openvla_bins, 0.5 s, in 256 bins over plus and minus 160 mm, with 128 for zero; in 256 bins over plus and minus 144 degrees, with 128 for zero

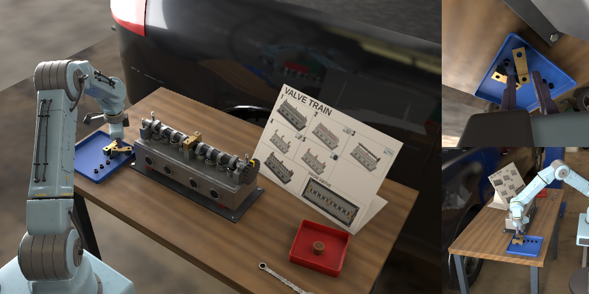R -351 -27 1532, 1 77 64, 23 62 -75, 25. Base. Camera 1030, 0 -77 -64

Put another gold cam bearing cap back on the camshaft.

128 134 133 128 128 128 89 128 128 128
